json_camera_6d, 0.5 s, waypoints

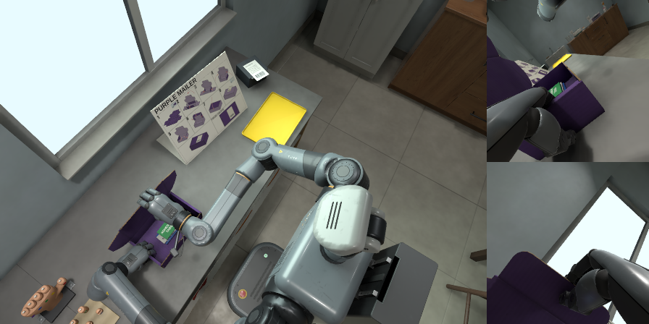R -319 131 991, -71 -16 69, -45 -66 -60, 0, tips 16 39 124, 24 55 125, 6 55 125, -13 56 122. L -355 359 1155, 8 25 97, -56 81 -17, 3, tips 17 -40 121, 25 -60 124, 6 -60 125, -14 -61 121. Camera 1232, 6 -44 -90
{"right": {"position": [-0.319, 0.131, 0.991], "rotation": [-0.551, 0.735, -0.395, -0.446, -0.660, -0.605], "gripper": 0.000, "thumb": [0.016, 0.039, 0.124], "index": [0.024, 0.055, 0.125], "middle": [0.006, 0.055, 0.125], "ring": [-0.013, 0.056, 0.122]}, "left": {"position": [-0.355, 0.359, 1.155], "rotation": [0.824, 0.530, -0.203, -0.562, 0.810, -0.166], "gripper": 0.003, "thumb": [0.017, -0.040, 0.121], "index": [0.025, -0.060, 0.124], "middle": [0.006, -0.060, 0.125], "ring": [-0.014, -0.061, 0.121]}}

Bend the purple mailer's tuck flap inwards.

{"right": {"position": [-0.290, 0.165, 1.014], "rotation": [-0.559, 0.730, -0.393, -0.177, -0.568, -0.803], "gripper": 0.000, "thumb": [0.020, 0.061, 0.115], "index": [0.023, 0.045, 0.121], "middle": [0.006, 0.048, 0.122], "ring": [-0.013, 0.051, 0.120]}, "left": {"position": [-0.354, 0.365, 1.164], "rotation": [0.825, 0.524, -0.212, -0.559, 0.813, -0.165], "gripper": 0.000, "thumb": [0.020, -0.057, 0.115], "index": [0.024, -0.047, 0.121], "middle": [0.006, -0.052, 0.121], "ring": [-0.014, -0.057, 0.120]}}
